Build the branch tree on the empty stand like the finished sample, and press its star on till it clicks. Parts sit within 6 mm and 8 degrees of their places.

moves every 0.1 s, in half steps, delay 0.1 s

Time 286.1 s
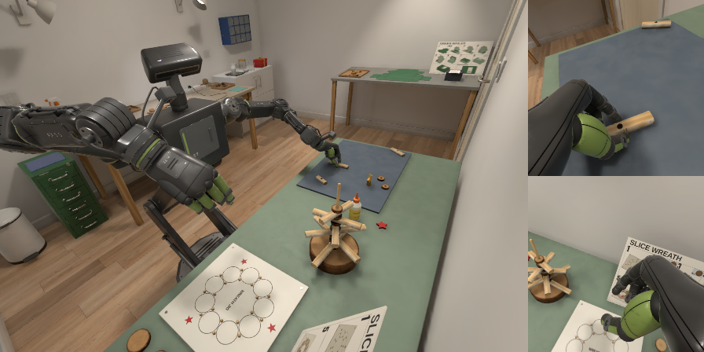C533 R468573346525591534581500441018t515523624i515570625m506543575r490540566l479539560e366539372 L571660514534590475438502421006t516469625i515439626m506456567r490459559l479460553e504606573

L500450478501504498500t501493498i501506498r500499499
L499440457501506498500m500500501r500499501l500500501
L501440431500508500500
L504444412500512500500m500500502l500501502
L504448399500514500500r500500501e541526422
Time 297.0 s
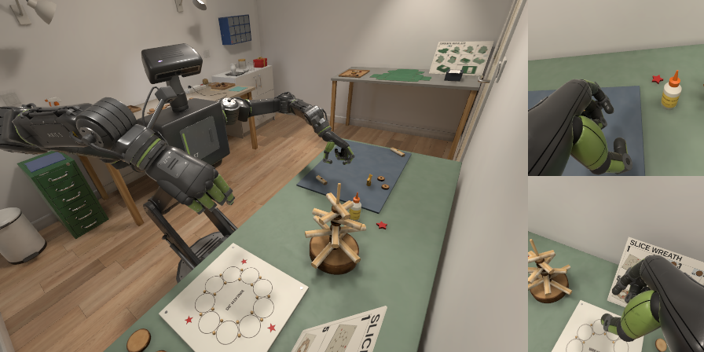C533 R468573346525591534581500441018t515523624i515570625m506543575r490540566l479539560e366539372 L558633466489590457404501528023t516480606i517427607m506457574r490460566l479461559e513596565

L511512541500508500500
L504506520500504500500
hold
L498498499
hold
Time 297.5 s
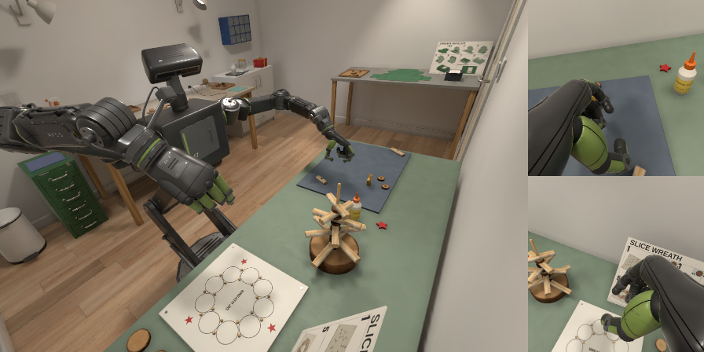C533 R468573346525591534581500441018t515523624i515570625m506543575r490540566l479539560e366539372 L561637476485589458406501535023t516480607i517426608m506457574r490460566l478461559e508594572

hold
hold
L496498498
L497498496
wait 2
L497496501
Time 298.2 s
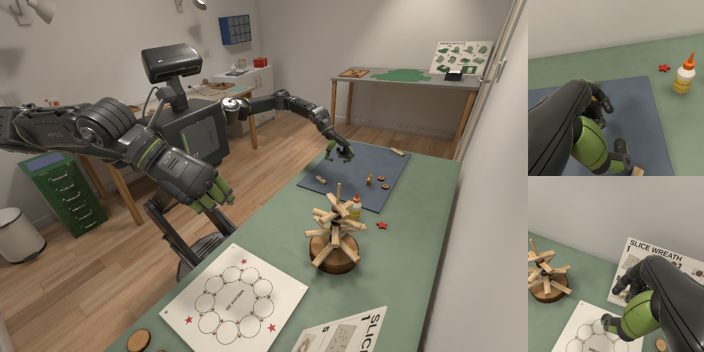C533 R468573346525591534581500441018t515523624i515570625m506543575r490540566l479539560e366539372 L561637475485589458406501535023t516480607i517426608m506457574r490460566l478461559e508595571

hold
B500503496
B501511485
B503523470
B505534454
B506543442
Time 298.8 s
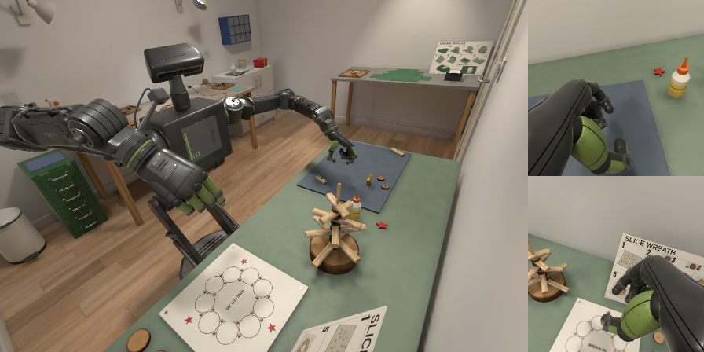C533 R463573346527590533577500436018t515523624i515570625m506543575r490540566l479539560e364539377 L564636470483590459409501541023t516480607i517426608m506457574r490460566l478461559e515595570

B508549434
B508553430
B508553430
B508549434
B507542442
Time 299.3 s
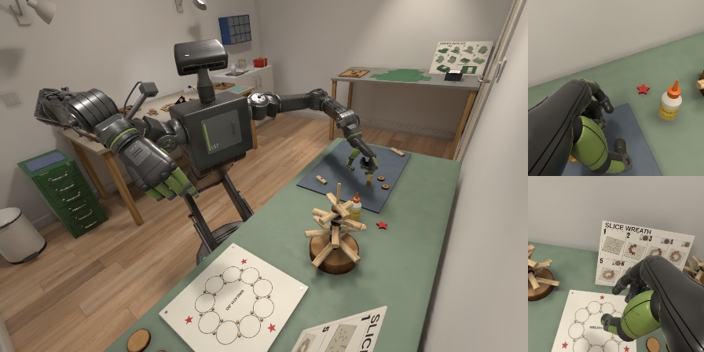C533 R449573356534591525559500419018t515523624i515570625m506543575r490540566l479539560e360539408 L577637450473589464422501562023t516480607i517426608m506457574r490460566l478461559e552595559

B505534454
B503524468
B502512484
hold
hold
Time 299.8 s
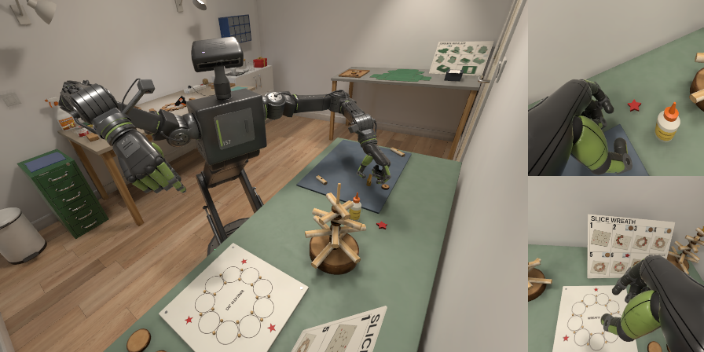C533 R443573361537591520548500412018t515523624i515570625m506543575r490540566l479539560e360539427 L581637438468589468430501572023t516480607i517426608m506457574r490460566l478461559e574595547

hold
hold
hold
hold
hold
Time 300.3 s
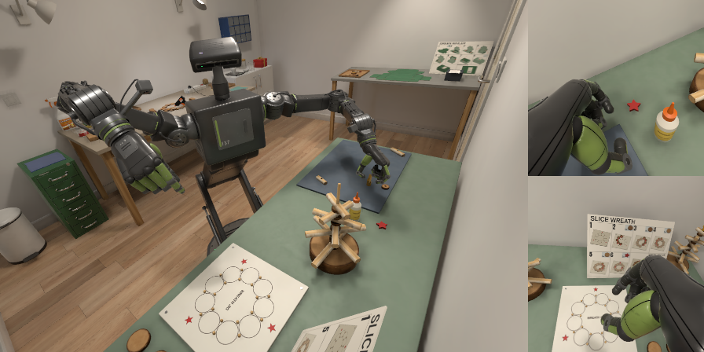C533 R442573360537591520548500413018t515523624i515570625m506543575r490540566l479539560e360539427 L581637438469589468430501571023t516480607i517426608m506457574r490460566l478461559e574595548

hold
L506496510500504500500
L520496523500508500500
L542496546500512500500
L559498565502516501500
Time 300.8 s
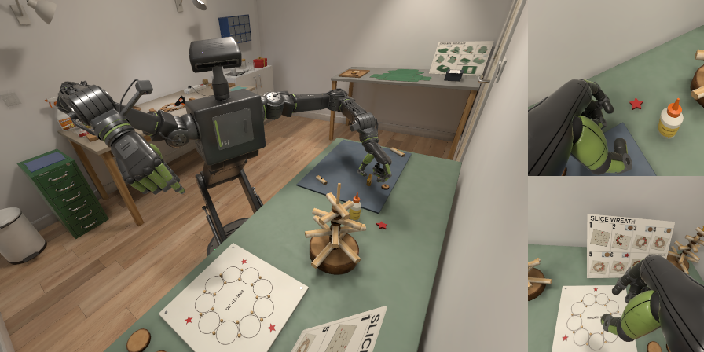C533 R442573360537591520548500412018t515523624i515570625m506543575r490540566l479539560e361539427 L584637441467589470433501574023t516480607i517426608m506457574r490460566l478461559e573594549

L569502577500518500500
L570512578499520502500
L561532569499520502500
L549554554500520500500
L537572537500516500500
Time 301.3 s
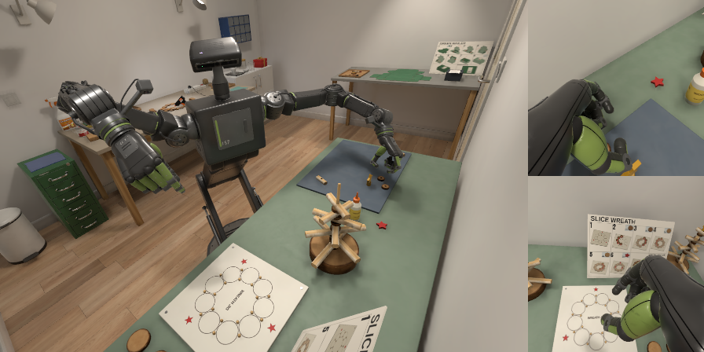C533 R442573361537591520548500412018t515523624i515570625m506543575r490540566l479539560e360539427 L601642461462589476446500584023t516480607i517426608m506457574r490460566l478461559e571590558

L528576521500512500500
L517562506
L508542497501504498500
L500520496
hold
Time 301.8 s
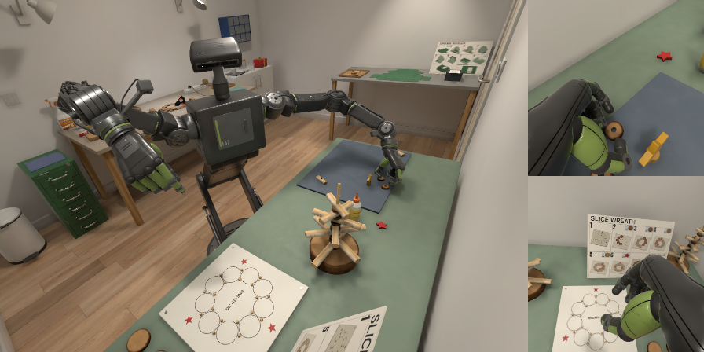C533 R443573361537591520548500412018t515523624i515570625m506543575r490540566l479539560e360539427 L607658464460589479454500589023t516480607i517426608m506457574r490460566l478461559e572596554

hold
L502508501
L507518499
L506524496
L504524497
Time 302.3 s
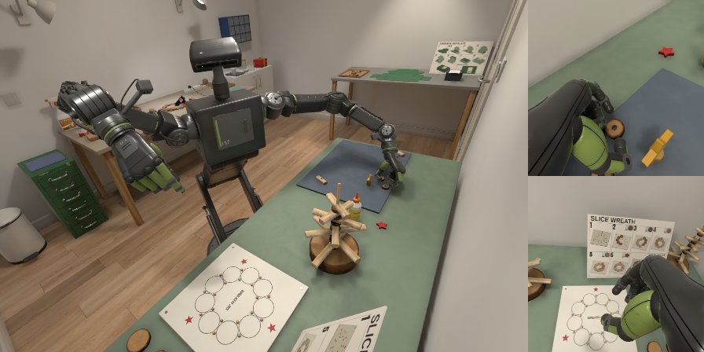C533 R442573361537591520548500412018t515523624i515570625m506543575r490540566l479539560e360539427 L608661464460589479454500589023t516480607i517426608m506457574r490460566l478461559e572597552

L501522498
L500516500
hold
hold
hold
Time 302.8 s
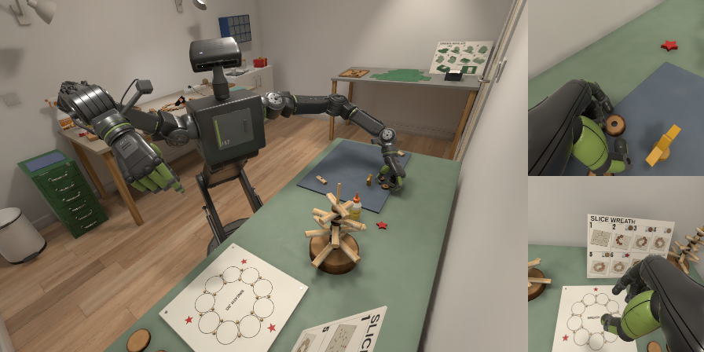C533 R442573361537591520548500412018t515523624i515570625m506543575r490540566l479539560e361539427 L608665464460589479453500588023t517480606i517426607m506457574r490460566l478461559e572600550

Lt500495500i500505500
hold
Li500505500
Lt500497500i501505500
Li501505500
Lt499499500i500502500
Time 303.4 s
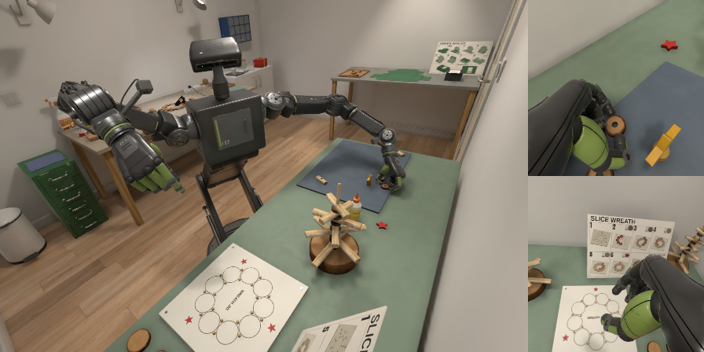C533 R442573361537591520548500412018t515523624i515570625m506543575r490540566l479539560e361539427 L608665464460589479453500588015t518476606i517433608m506457574r490460566l478461559e572600550

Lt499501500m500500499r500500499
Lm500500498r500500498l501500498
Lt499499500i500502500m500500497r500500497l501499498
Lr500499498
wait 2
L497488501
L498468499
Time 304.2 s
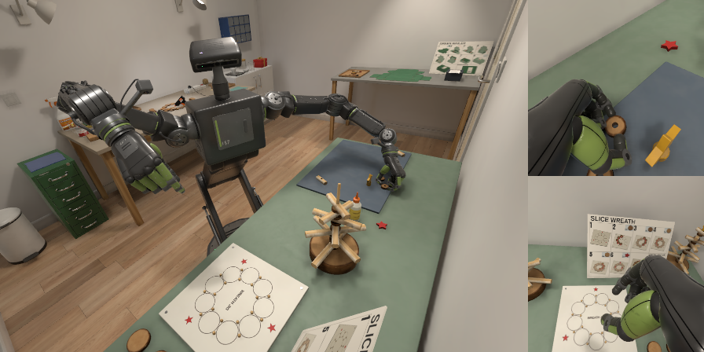C533 R442573361537591520548500412018t515523624i515570625m506543575r490540566l479539560e360539427 L608665464460589479453500588015t517475606i517434608m506457571r490459563l479460557e572600550

L496440496
L489420490
L478406478
L466402465
L454414450
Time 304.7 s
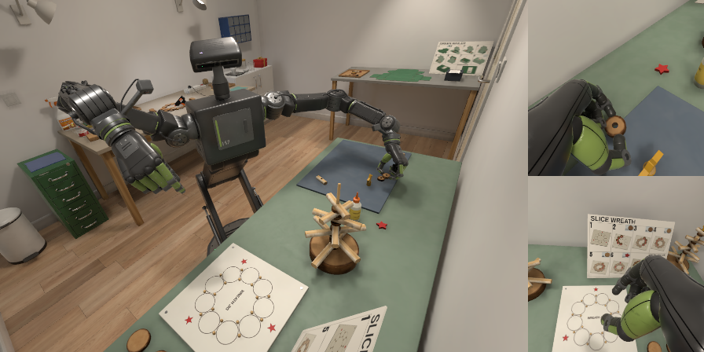C533 R442573361537591520548500412018t515523624i515570625m506543575r490540566l479539560e361539427 L605647460460589479453500588015t517475607i517434608m506457571r490459563l479460557e572595553

L441432435e509488478
L433442424e511492465
L431442420e511500456
L427444418e511508443
L429442419e511502434
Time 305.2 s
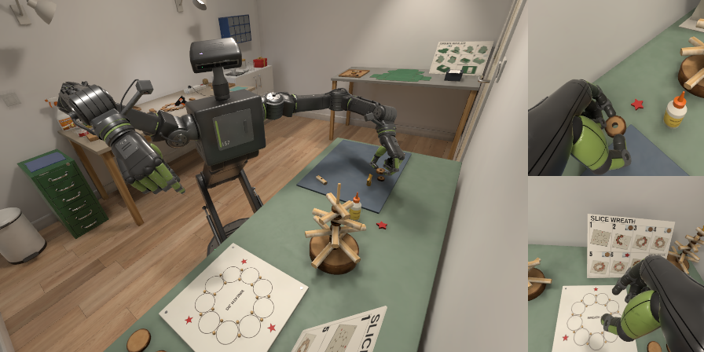C533 R442573360537591520548500413018t515523624i515570625m506543575r490540566l479539560e361539427 L589630441460589479453500589015t517475607i517434608m506457571r490459563l479460557e575593546

L429444419
L428444421
L428442421
L429444419
L429444419
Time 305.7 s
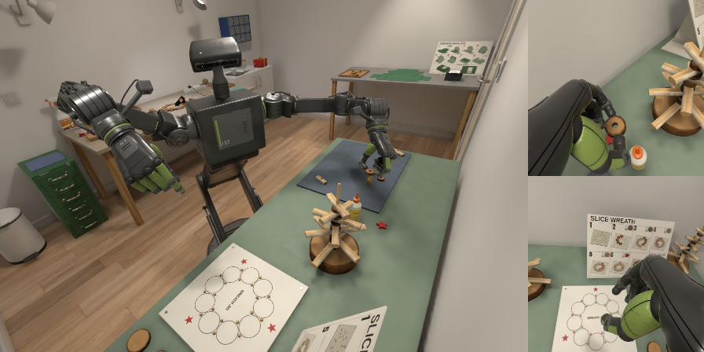C533 R442573360537591520548500412018t515523624i515570625m506543575r490540566l479539560e360539427 L570615418460589479453500589015t517475607i517434608m506457571r490459563l479460557e576593526

L428444421e487472411
L430444422498498499500
L432444421
L432446426
L438452433500500500500
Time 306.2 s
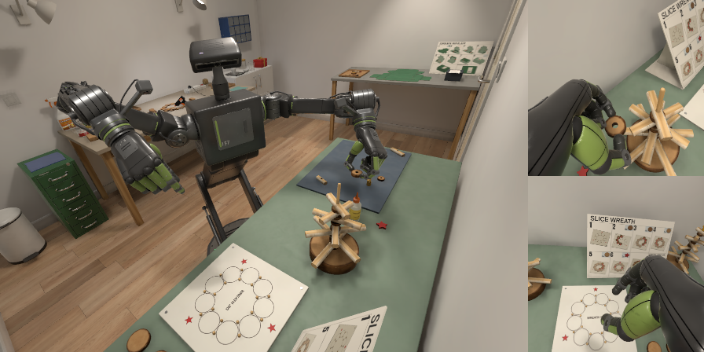C533 R442573360537591520548500412018t515523624i515570625m506543575r490540566l479539560e360539427 L552600396460589479453500588015t517475607i517434608m506457571r490459563l479460557e572586502

L455464451
L474476471
L489488490
hold
hold
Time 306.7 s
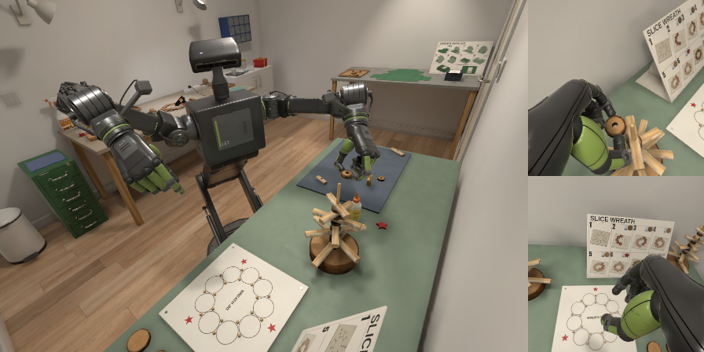C533 R442573360537591520548500412018t515523624i515570625m506543575r490540566l479539560e360539427 L543594386460589479453500588015t517475607i517434608m506457571r490459563l479460557e565581488

hold
hold
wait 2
L503498504
hold
hold
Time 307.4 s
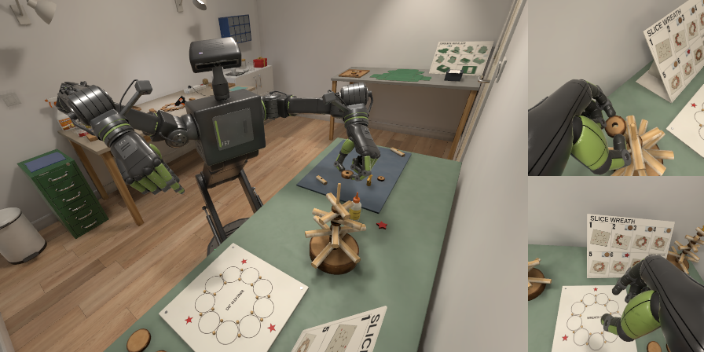C533 R442573360537591520548500412018t515523624i515570625m506543575r490540566l479539560e360539427 L543594386460589479453500588015t517475607i517434608m506457571r490459563l479460557e565581488

hold
L492500498
L485502495
L479504489
L477504488
L481508493e494496490
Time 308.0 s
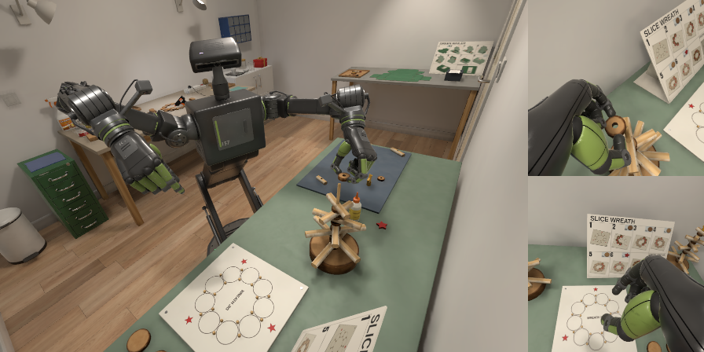C533 R442573360537591520548500412018t515523624i515570625m506543575r490540566l479539560e360539427 L540595384460589479453500588015t517475607i517434608m506457571r490459563l479460557e564581486

L488510496
L496510500
L499510502
L501510503
L501508503
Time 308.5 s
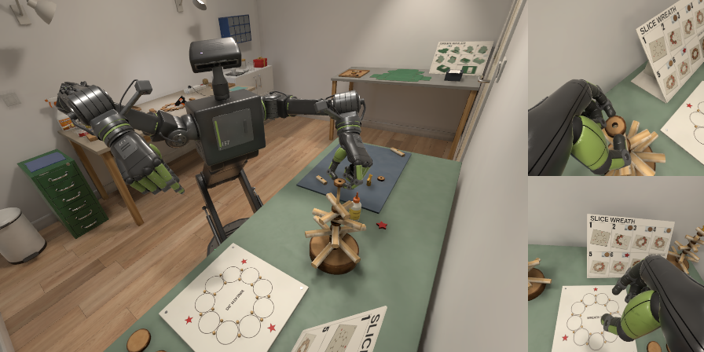C533 R442573360537591520548500412018t515523624i515570625m506543575r490540566l479539560e360539427 L538598383460589479453500588015t517475607i517434608m506457571r490459563l479460557e563581485

hold
hold
hold
L501510503
L501524503
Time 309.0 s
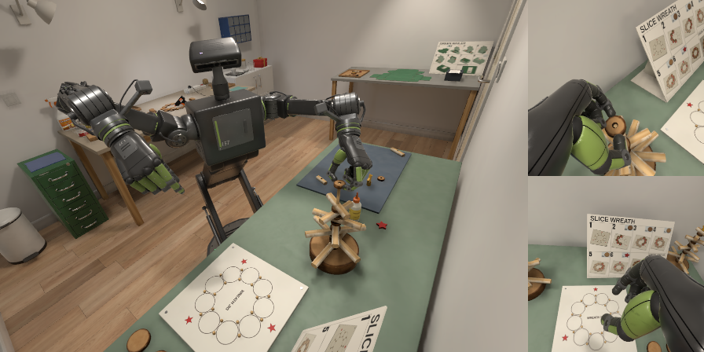C533 R442573360537591520548500412018t515523624i515570625m506543575r490540566l479539560e360539427 L538599383460589479453500588015t517475607i517434608m506457571r490459563l479460557e564582485

L501546503
L501558503
L501552503
L501534503
L501516503
